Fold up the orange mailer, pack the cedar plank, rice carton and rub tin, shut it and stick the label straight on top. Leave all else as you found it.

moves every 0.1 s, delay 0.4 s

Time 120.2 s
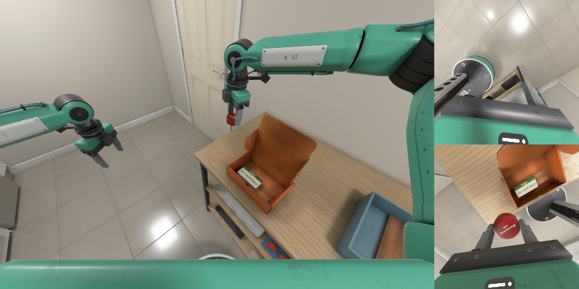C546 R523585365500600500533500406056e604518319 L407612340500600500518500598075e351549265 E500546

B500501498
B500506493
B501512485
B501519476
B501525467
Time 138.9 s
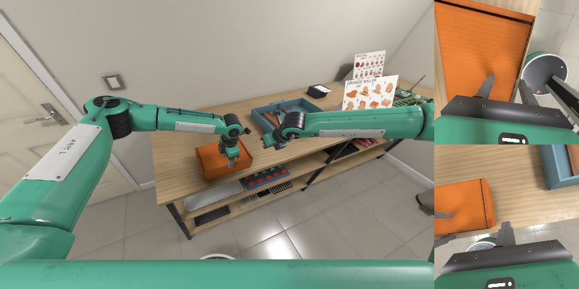C546 R563625368485591540594500534000e644540300 L522639356500600502534502406056e433560334 E500546

hold
L499505498
L499496498
L499489498
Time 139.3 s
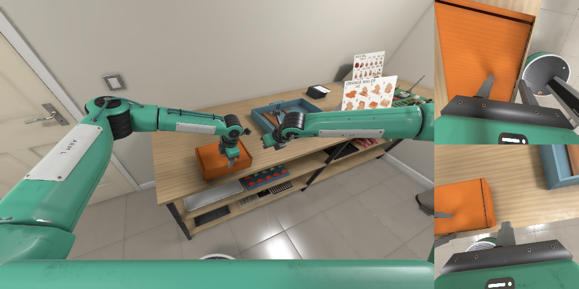C546 R563626368485591540594500535000e644540301 L522640357499600503534503406056e434560334 E500546

L499482498
L499473497
L496466498501500500500e495482499
L477470503508500499500e475475495
L456477507516500498500e455478490
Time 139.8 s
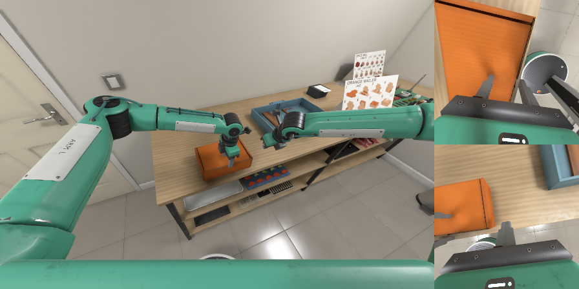C546 R563626368485591539594500534000e643540299 L521637356500600500534501406056e432559332 E500546

L445481509520500498500e443480484
L448482508519501498500
L468488504512501499500
L489495501
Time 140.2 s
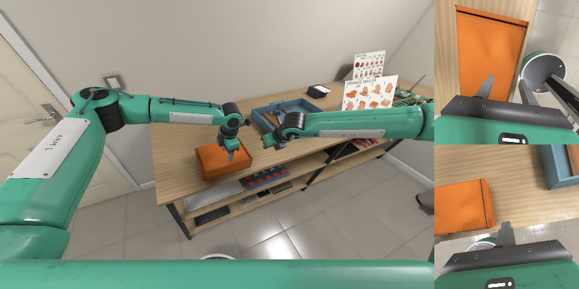C546 R563626368485591540594500534000e643540299 L515626357501600509534508406056e421550330 E500546

hold
hold
hold
hold
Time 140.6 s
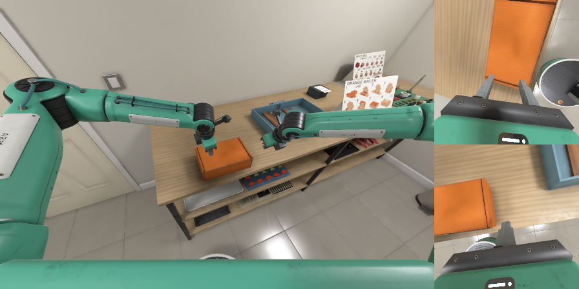C546 R563625368485591540594500535000e644540300 L499619360504595531534528410056e408545325 E500546

L498499498
L498500499
hold
hold
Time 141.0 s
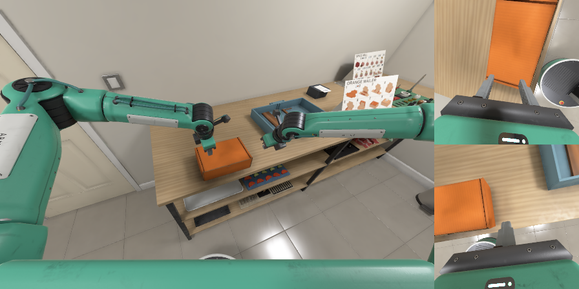C546 R563626368485591540594500535000e644540299 L498619360503595530534527410056e407545325 E500546

hold
hold
B502498499
B506494497
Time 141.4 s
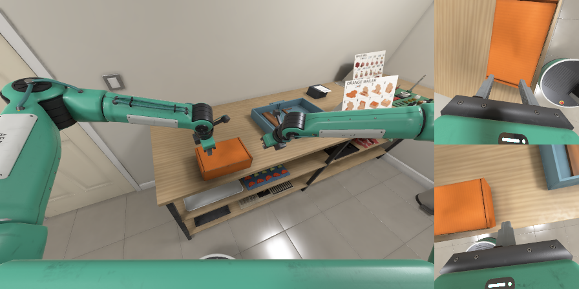C546 R563626368485591540594500534000e644540299 L498620360503595530534527410056e407545325 E500546

B510490494
B514486492
B518481490
B523477488
B526473485
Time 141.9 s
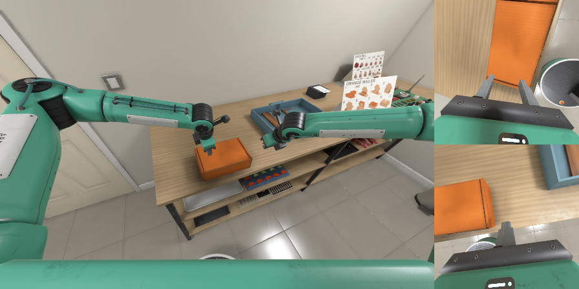C546 R563625368486591540594500534000e645540301 L498619360503595530534527410056e409545327 E500546

B529469483
B533466482
B537462480
B539460478
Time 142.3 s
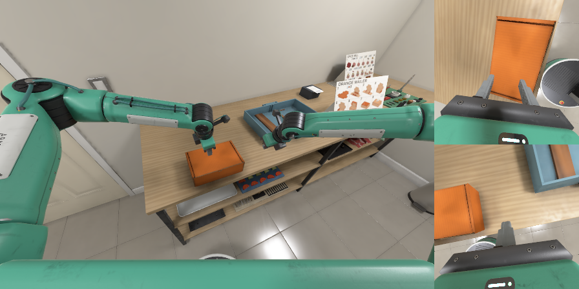C546 R563626368485591540594500534000e646540301 L498620360503595530534527410056e410545328 E500546

B541457477
B544454475
B546451474
B548448473
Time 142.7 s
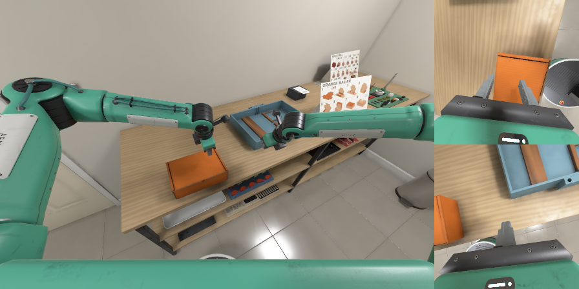C546 R563626368485591540594500534000e647540301 L498620360503595530534527410056e410545328 E500546

B549447472
B550447471
B552446471
B552445471
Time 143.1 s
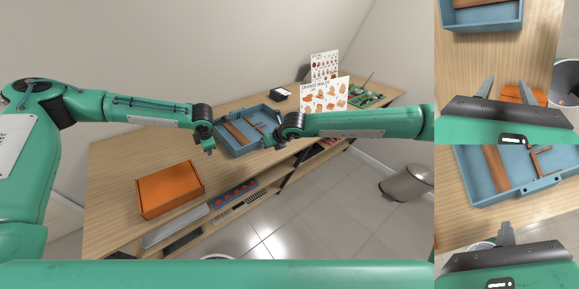C546 R563625368485591540594500534000e644540300 L498620360503595530534527410056e407545325 E500546

B552445471
B552445471
B551446471
B551446471
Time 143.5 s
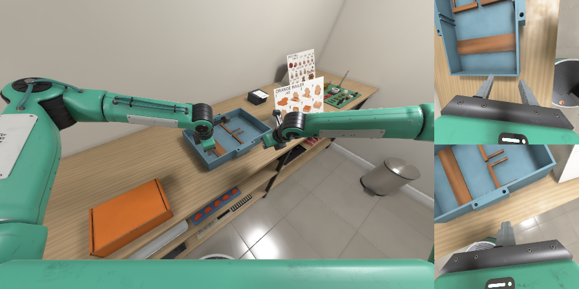C546 R563626368485591540594500534000e648540301 L498620360503595530534527410056e411545329 E500546

B550447472
B547449473
B545452474
B544454475
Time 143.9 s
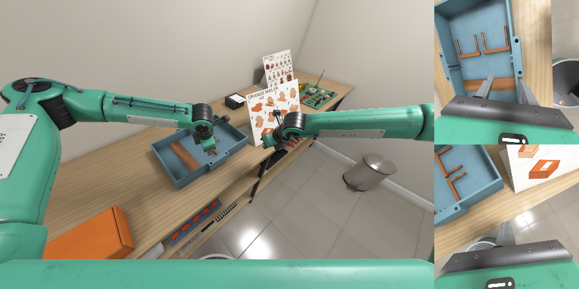C546 R563626367485591539594500534000e644540299 L498620360503595530534527410056e407545325 E500546

B542457477
B539459478
B536462480
B533466482
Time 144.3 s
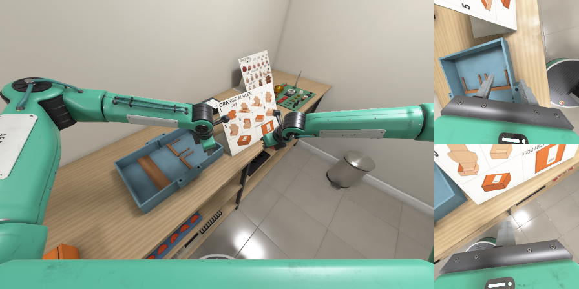C546 R563626367485591540594500535000e644540299 L498620360503595530534527410056e407545325 E500546

B529470484
B525473485
B522477488
B519482490
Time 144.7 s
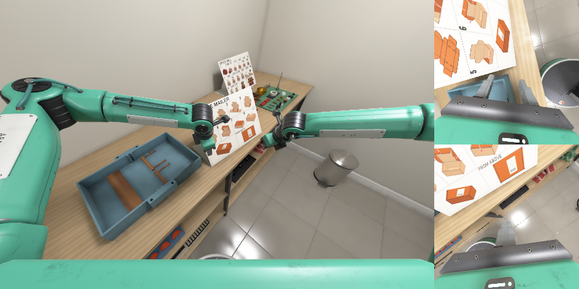C546 R563626367485591539594500535000e645540300 L498620360503595530534527410056e409545327 E500546

B514486492
B509490494
B506494497
hold
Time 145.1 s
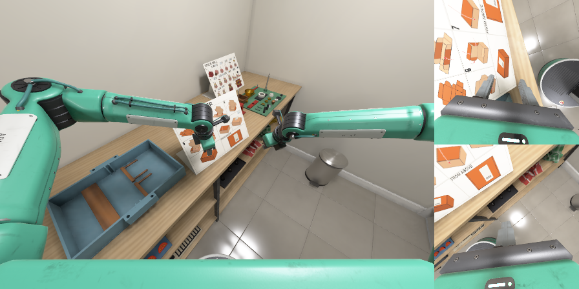C546 R563626367485591540594500535000e644540300 L498620360503595530534527410056e407545326 E500546

hold
hold
hold
hold
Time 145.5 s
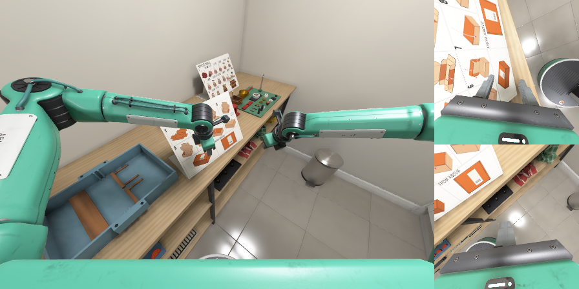C546 R563626367485591540594500535000e643540299 L498620360503595530534527410056e406545324 E500546

hold
hold
hold
L489475505500500500474
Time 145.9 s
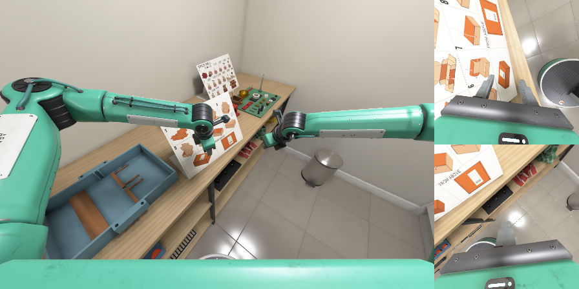C546 R563626368485591540594500534000e644540299 L498620360503595530534527410056e407545325 E500546

L479450512
L472440517
L468445520e479478484
L465450526e480481484
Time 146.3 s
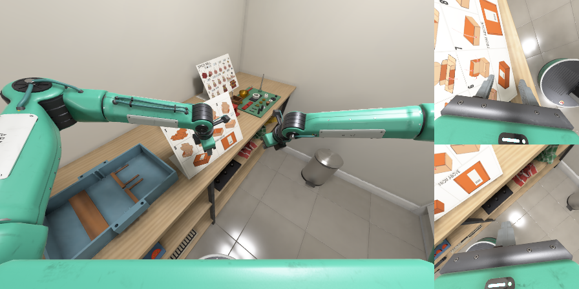C546 R563626368485591540594500534000e644540299 L498619360503595530534527410056e407545325 E500546

L463454530e483486486
L460462534e485492488
L458468538501500500500e488496491
L456477542506500499500e486502491
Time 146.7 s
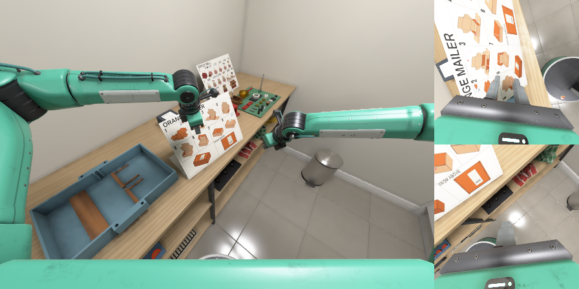C546 R563626368485591540594500534000e644540300 L484593370503595530534527410030e396534317 E500546

L453485545512500499500e482506489
L452496546519500498500e476514486
L452506547525501498500e472521484
L455519545528501497500e472528484
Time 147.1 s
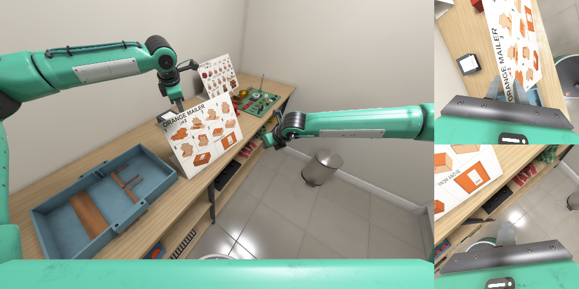C546 R563626368485591540594500534000e644540299 L469580384503595531534528410030e391532313 E500546

L459529542528501497500
L465538536526501497500
L471545530526501497500
L478552523525501497500
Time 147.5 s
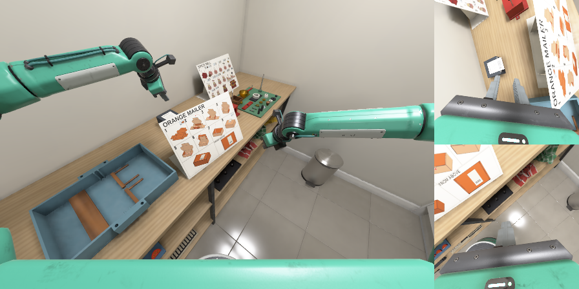C546 R563626368485591540594500535000e644540299 L447581407507579561535555424030e378539305 E500546

L484556515523502497500
L491556508521502497500
L496554503519502497500
L500539499513502498500
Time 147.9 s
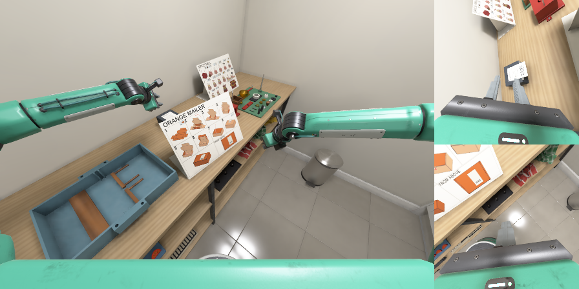C546 R563626368485591540594500535000e644540299 L434596420510556582537575445030e372552301 E500546

L502517497
hold
hold
hold
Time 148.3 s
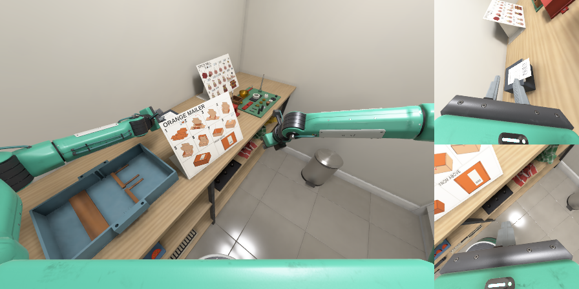C546 R563626368485591540594500534000e644540299 L430621424513530595539586468030e371583296 E500546

hold
hold
L503499499
hold
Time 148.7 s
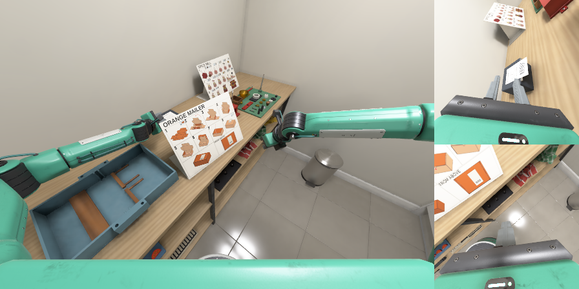C546 R563626368485591540594500534000e644540299 L430621424514528595539587469030e371584295 E500546

L502499499
hold
hold
L511510503502499503500
L521521508504499506500
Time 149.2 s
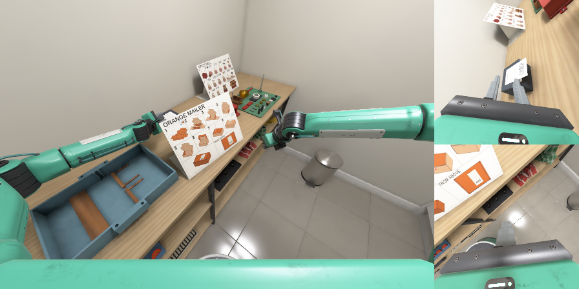C546 R563626368485591540594500534000e644540299 L431621424514528595539586469030e371584296 E500546

L526526511505498507500e528527517
L522524513505497507500e529524517
L518522514504496507500e530522516
L513519516504495507500e531519515
L504513518502494505500e529511516
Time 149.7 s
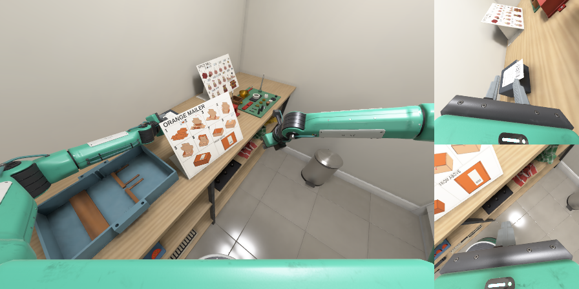C546 R563626368485591540594500534000e644540300 L435626426512526596536589471030e376589299 E500546

L498509519500492504500
L495505519499491504500
L495503515499491504500
L497501509
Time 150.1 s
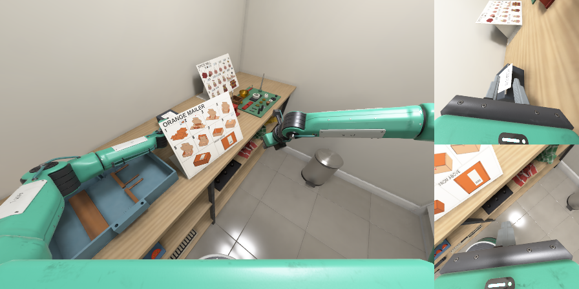C546 R563626368485591540594500534000e644540299 L443637433503521598527594479030e390599306 E500546

hold
hold
hold
hold
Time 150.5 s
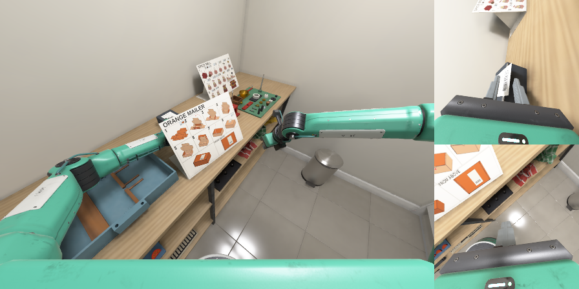C546 R563626368485591540594500534000e644540299 L441640441490522597525595481030e398600311 E500546

hold
L499499499
hold
L499498499
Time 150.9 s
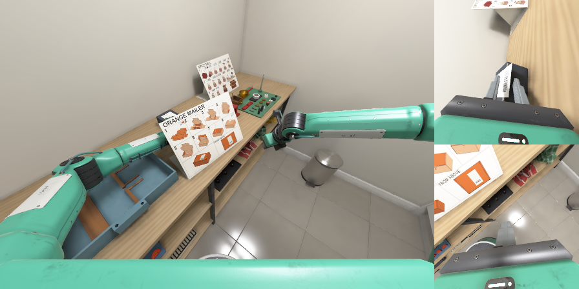C546 R563626368485591540594500534000e644540299 L441640441490522597525595481030e398600312 E500546

hold
hold
hold
L499499499500499500470
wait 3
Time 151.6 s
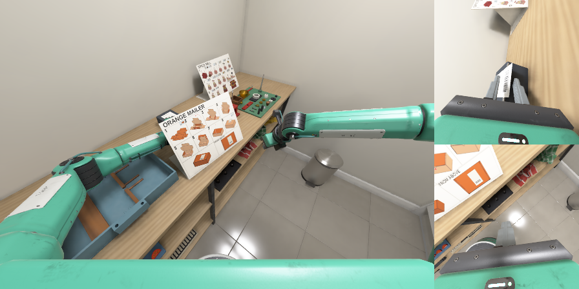C546 R563626368485591540594500534000e644540299 L441640441490522597525595481030e398600312 E500546

hold
hold
hold
hold
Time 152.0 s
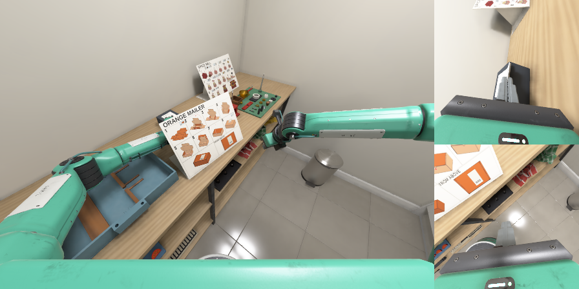C546 R563626368485591540594500534000e644540300 L441639442489521597525595482000e398600312 E500546

hold
hold
L500501498
L500496498
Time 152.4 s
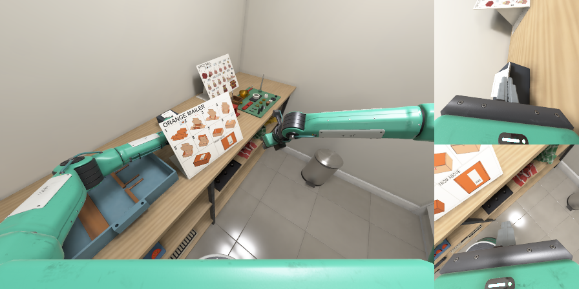C546 R563626368485591540594500534000e644540300 L441639442489521597524595482000e398600312 E500546

L501490498
L501482497
L499475493500502499500
L494468487500505498500e477483494
